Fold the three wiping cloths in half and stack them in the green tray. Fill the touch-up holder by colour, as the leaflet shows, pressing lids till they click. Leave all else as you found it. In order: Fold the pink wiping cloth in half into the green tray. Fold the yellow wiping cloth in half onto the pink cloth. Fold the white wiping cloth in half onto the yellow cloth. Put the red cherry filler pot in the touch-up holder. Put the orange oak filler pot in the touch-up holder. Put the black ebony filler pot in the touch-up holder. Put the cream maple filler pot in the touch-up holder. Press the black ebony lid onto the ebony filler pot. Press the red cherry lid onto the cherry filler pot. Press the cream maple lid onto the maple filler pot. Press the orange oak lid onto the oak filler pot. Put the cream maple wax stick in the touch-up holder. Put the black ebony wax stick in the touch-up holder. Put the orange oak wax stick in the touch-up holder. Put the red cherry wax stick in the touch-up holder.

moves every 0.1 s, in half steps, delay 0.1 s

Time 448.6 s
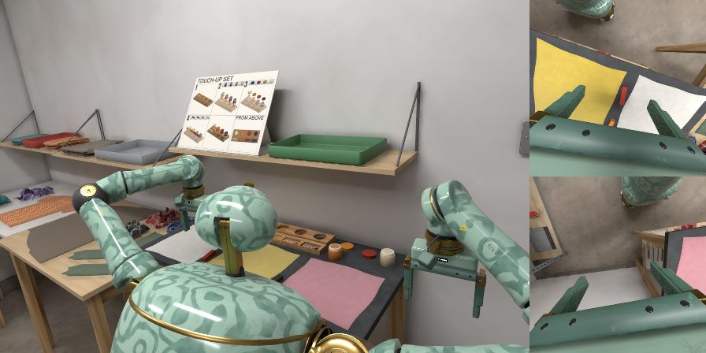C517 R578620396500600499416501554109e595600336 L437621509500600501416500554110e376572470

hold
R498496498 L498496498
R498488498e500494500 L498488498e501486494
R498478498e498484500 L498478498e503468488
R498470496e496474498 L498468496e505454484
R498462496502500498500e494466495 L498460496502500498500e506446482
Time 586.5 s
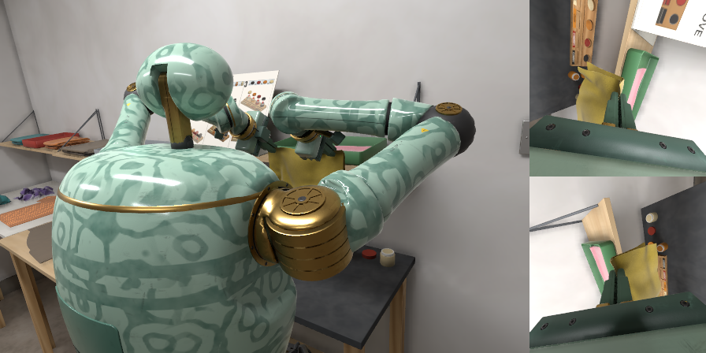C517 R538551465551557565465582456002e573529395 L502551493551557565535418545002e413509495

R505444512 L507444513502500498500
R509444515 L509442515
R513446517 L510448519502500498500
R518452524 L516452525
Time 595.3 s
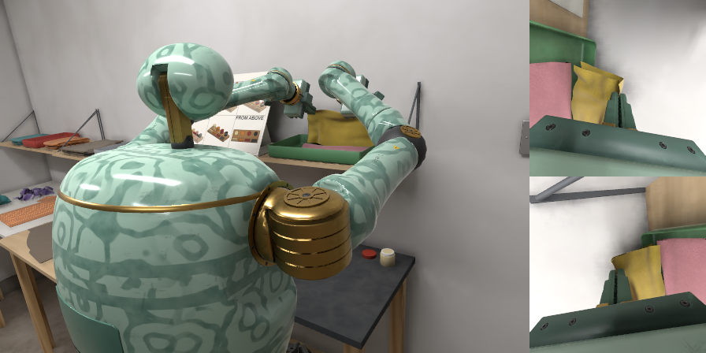C517 R574533512555547569471588463002e562541412 L538534540555547569529412537002e437522498

R486516481496500504500 L486516481493500505500e486494501
R483516482493500505500 L484516480493500505500e490500503
R483514482491500507500 L484514480493500505500e490496501
R486514481491500507500 L486516481492500505500
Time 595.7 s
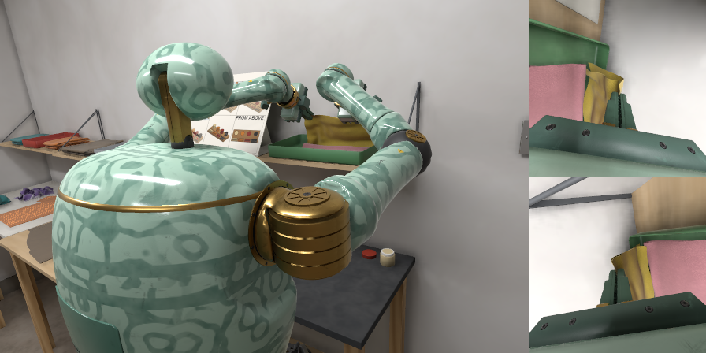C517 R571537508553552567468586459002e564543411 L535538537553552567532415541002e435521498

R486514481493500505500 L486514481491500507500
R486516481492500505500 L486516481491500507500
R484518480491500507500 L484516480493500507500
R483518482491500507500 L483518482493500507500
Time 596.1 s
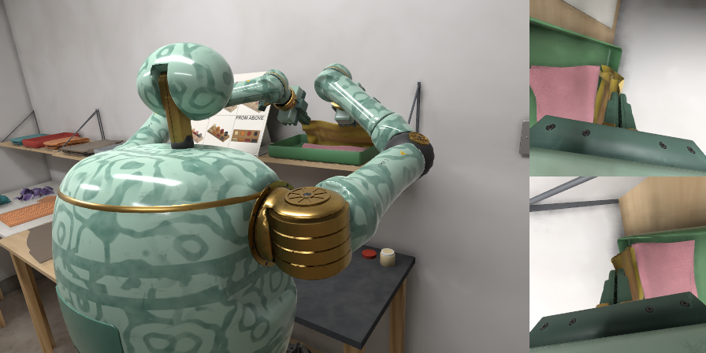C517 R568541504551558564465582454002e565544410 L532541533550558564536419546002e433520498

R485516483491500507500 L485518483491500507500
R485518483491500507500 L488518481489500507500
R485518483491500507500 L485518483491500507500
R485518483491500507500 L485518483492500505500
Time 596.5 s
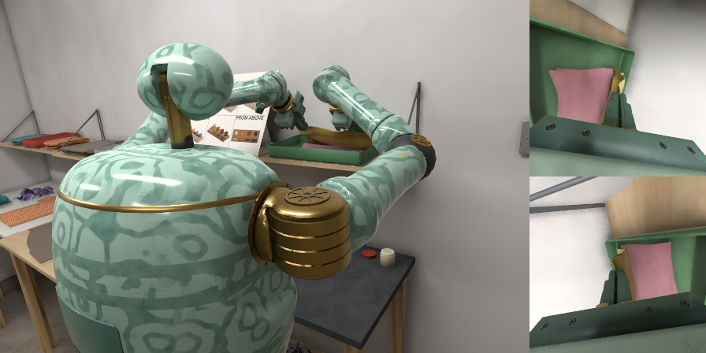C517 R565545500548564560460577450002e565545409 L529545529547565560540424551002e432520499

R487520483491500507500 L485520483492500505500
R487520483491500507500 L487520483491500507500
R487520483489500507500 L487520483491500509500
R487520483489500507500 L487520483489500509500
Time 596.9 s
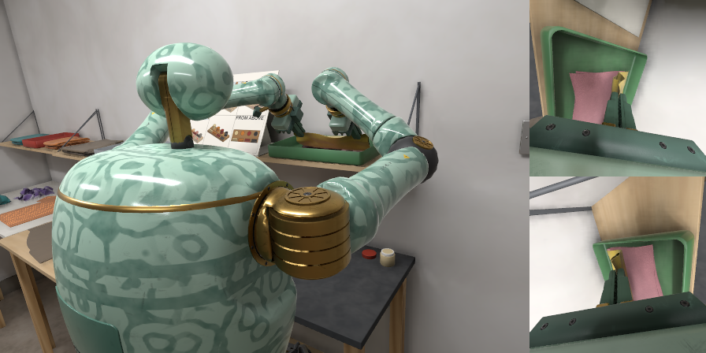C517 R562549497544570556457571445002e566546409 L526550526544570556543429555002e430520499

R485522485489500507500 L487522483489500507500
R485522485491500507500 L487522483489500507500
R487522485491500507500 L487522483491500507500
R487520483491500507500 L487520485491500507500
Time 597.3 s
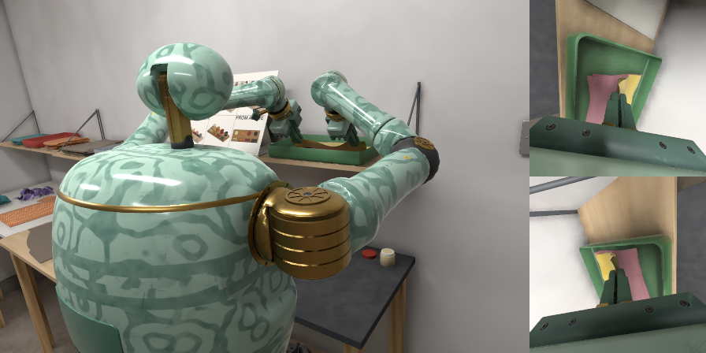C517 R559554494541576551453565440002e566546408 L523554522540577550547436560002e430521499

R487520485491500507500 L487520485493500505500
R491514489 L489516489496500504500
R493510491498500502500 L493510493496500504500
R497504494498500502500 L496504496
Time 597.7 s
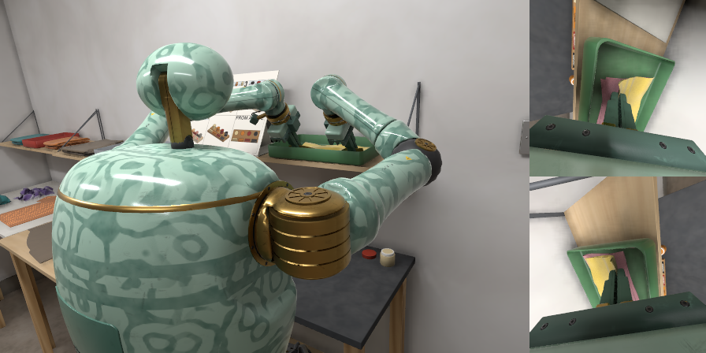C517 R557558491538580547451561437002e567547408 L521558520538580547549440563002e429521500

hold
R500498500
hold
R498498500500500500518 L500498500500500500518
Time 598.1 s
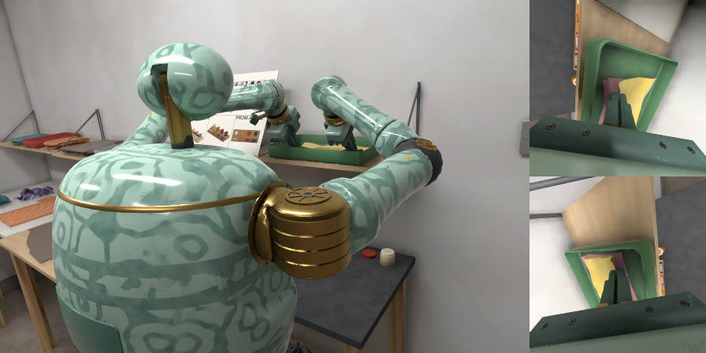C517 R557558491537580547450560437002e567547407 L521559519537581546550441563002e429521500

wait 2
R500500498
hold
R498500498498500502500 L498500496498500502500
R496498496493500505500 L496500496493500505500
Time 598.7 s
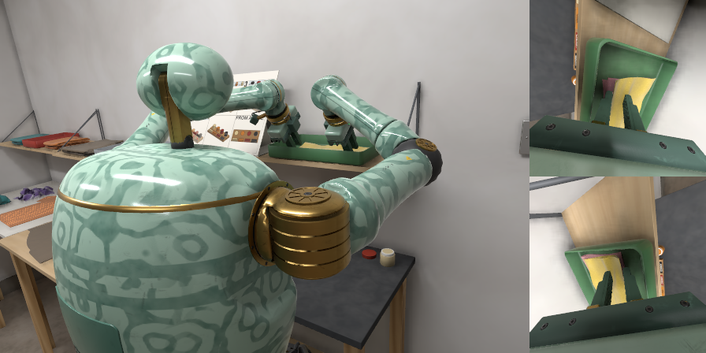C517 R557558491537580547450560437020e567547407 L521559520537581546550441563020e429521499

R495498493489500509500 L495498493489500509500
R495500493487500511500 L495498493487500511500
R493500493485500513500 L495498492485500511500
R493498493485500513500 L495498492485500513500
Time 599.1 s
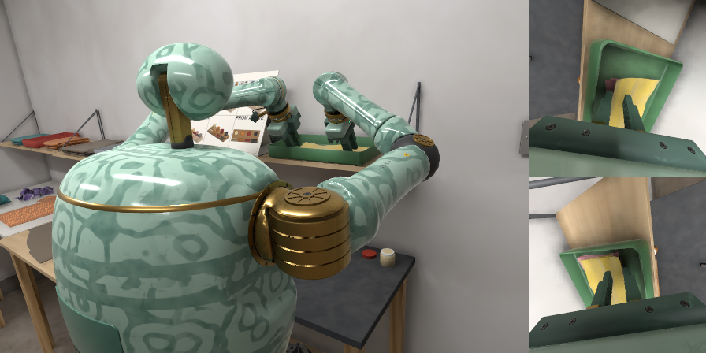C517 R557559490533585541447552433020e566544408 L520559519532586540553448567020e431520499

R493498491485500513500 L493498491485500513500
R495496492485500513500 L495498492485500513500
R493496491485500513500 L495496492485498513500
R493496493485500511500 L495494493485498511500
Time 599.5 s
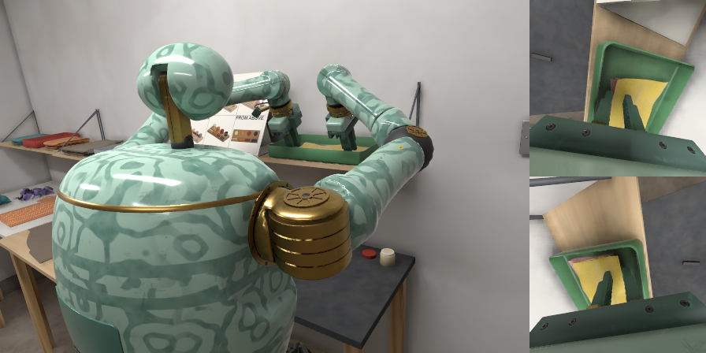C517 R555558488524592530443539428020e564540410 L519558517524592530557461572020e435519497

R495490493491500507500 L493490493489500507500
R493484493496498504500 L495484493
R495476493500500500500 L495478493502500500500
R497472494504500496500 L496472496504500498500
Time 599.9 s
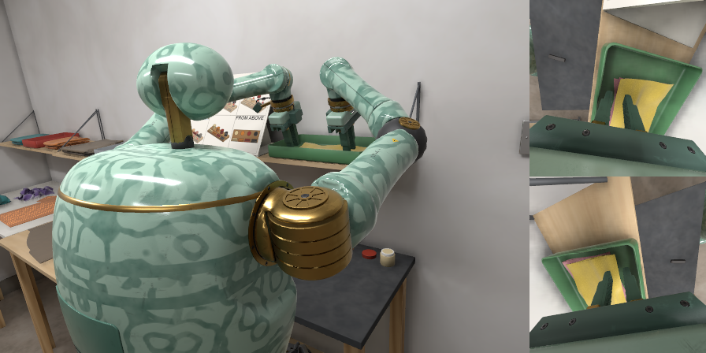C517 R554556487519595524441530425020e562536411 L518557516519596523559470575020e437518496

R498470496506500497500 L496470498504500496500
R498470498507500495500 L498470498507500495500
R498472500509500493500 L500472498511500491500
R500470500513500489500 L500470500513500489500
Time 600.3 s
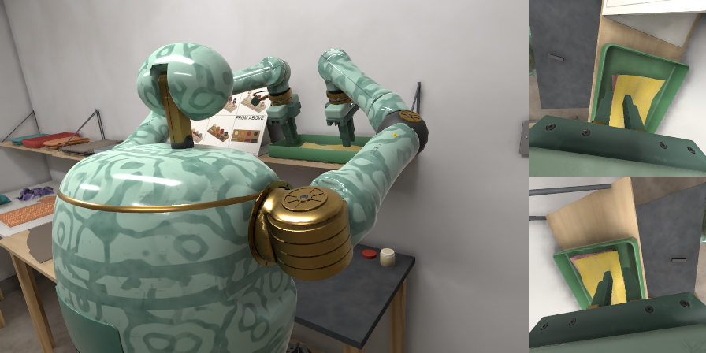C517 R554551486521594527442534426020e562533410 L518551515521594526558466574020e436515495

R502470500515500487500 L500470500515500487500
R502470500515500487500 L502472500515500487500
R502472502515500487500 L502472500515500487500
R502474502515500487500 L502474502515500489500
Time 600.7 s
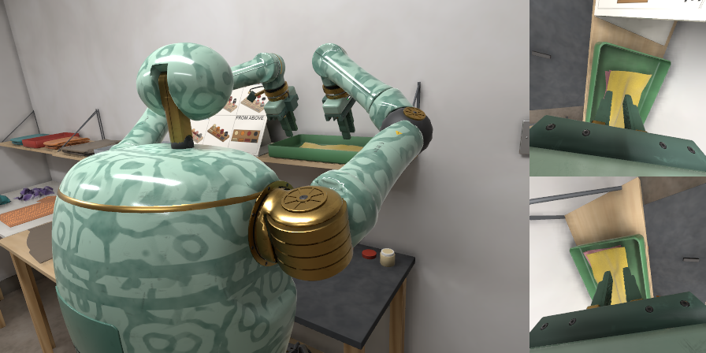C517 R554545487529589536445546430020e563532408 L518545515529589536555454570020e432513495

R500480500513500491500 L500478502513500491500
R500486500508500495500 L500486500508500495500
R502492500 L500492500
L500496500500500498500
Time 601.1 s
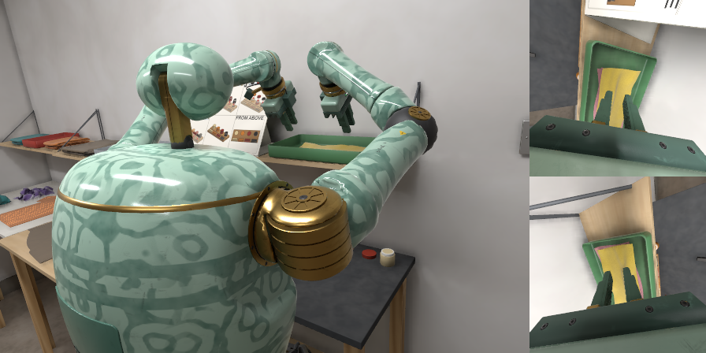C517 R554540487535583544449556435020e564532407 L518541516534583544551444565020e429512495

hold
hold
R487498485504500496500 L489500485502500498500e484490497
R474498472507500495500 L476500472506500497500
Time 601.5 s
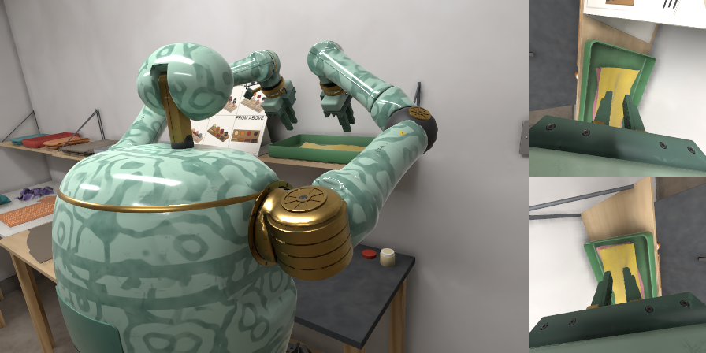C517 R554540487535583544449556435020e564532407 L518540516535583544551444565020e429512495

R460498454511500491500 L460500454511500493500
R449502445513500489500e520492474 L449504445513500489500
R441514445511500491500e516486473 L441516445513500489500
R440528453509500493500e508484483 L440528449509500493500
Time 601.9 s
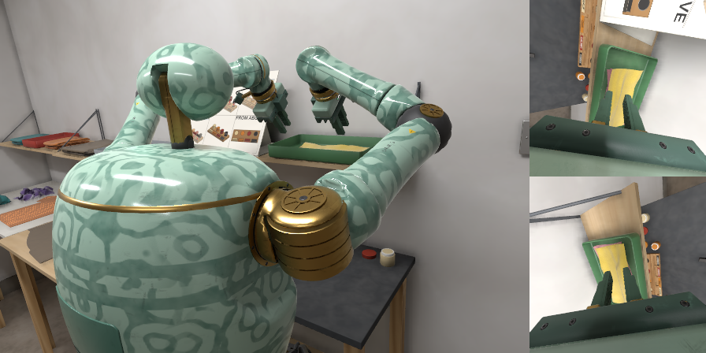C517 R547541479540577550453564440020e568530402 L511541508539577550548437561020e420510495

R445546461e505496492 L445546461504500496500
R450558472 L452560472
R456570480 L458570480
R459574486500500502503 L461574485498500502503
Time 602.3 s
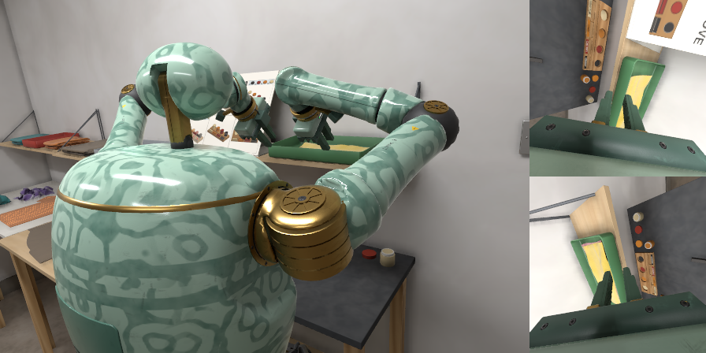C517 R536550470543573554455569443020e570529400 L500550499543573554545431557020e409512496

R462578495498500504500 L462578493496500504500
R464580501493500505506e487540529 L464580499493500507505
R466580503489500507500e487544529 L466582503489500509500
R465582505487500509505e485548529 L465584505487500511505
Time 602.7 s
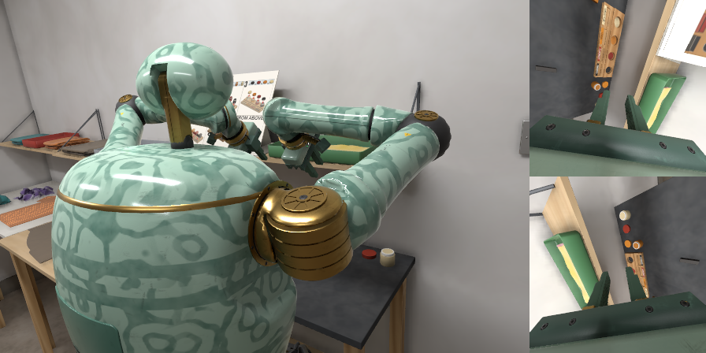C517 R528566469541575552454567442028e568535404 L492566497541575552546434559029e404519499

R469580507487500511500e484550527 L467580507487500511500
R469584507487500511505e484558525 L467582507487500511506
R471582507487500511500e484560521 L469580507487500509500
R471582507487500511503e482562519 L471582507487500511503
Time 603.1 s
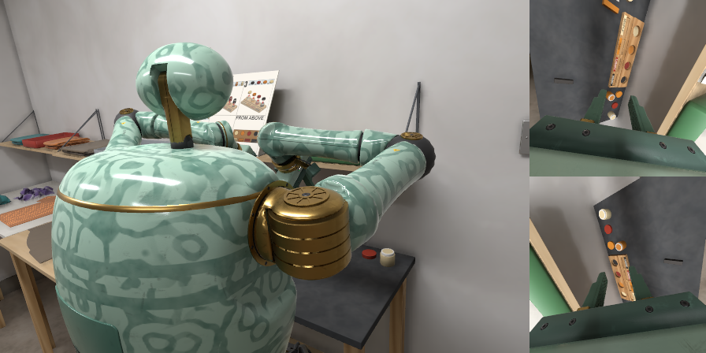C517 R521584470536582545449557436038e565546410 L485584499535582544551443565040e400529502

R473582510485498513500e483564515 L473582508485500513500
R477584510483498515500e481568510 L475582508483500515500
R479584510480500516500e479568508 L477582510478500516500
R479584510476500520500 L479584512476500518500
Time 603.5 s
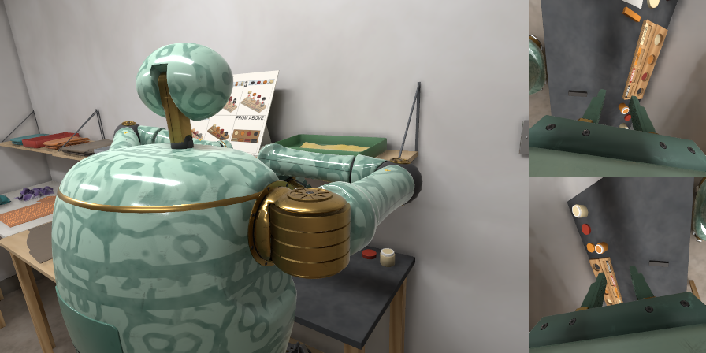C517 R516601472528589535445545430041e561559413 L479601501527590535555456571043e397538504

R483584513476500520500 L483582515476500520500
R487584515476500520500 L485582515476500520500
R493586513476500520500 L491584511476500520500
R497582510478500520500 L497582510476500518500
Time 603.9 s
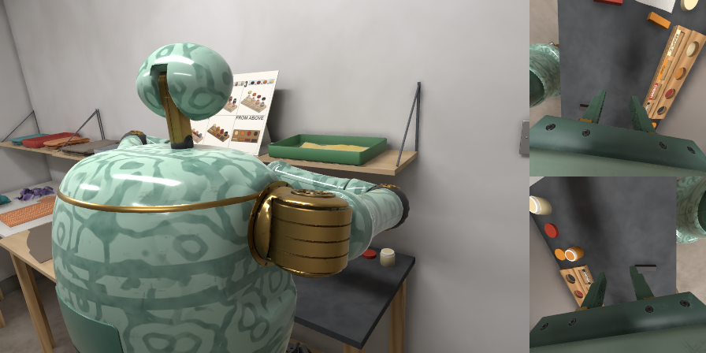C517 R512620475515597518440523424041e555572415 L476620504514597518560477577043e400545505

R503584508482500517500 L501582510481500514500
R505580508485500513500 L503578510485500513500
R505562508489500509500 L503560508489500509500
R503540506493500505500 L503540506493500505500
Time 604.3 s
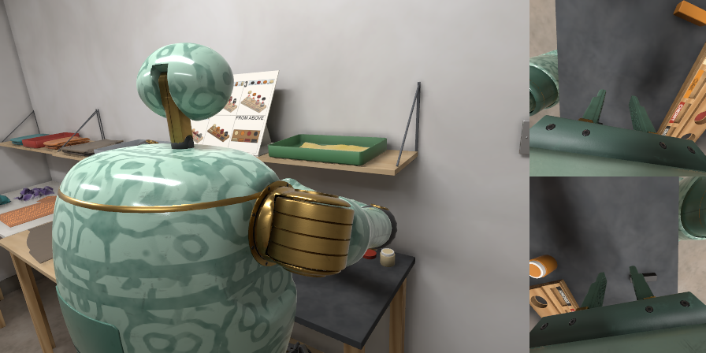C517 R512637478503600503438504422041e549582415 L476637506502600503562496579043e408553507

R502518502498500504500 L502518502
L500504500
R502498500
hold
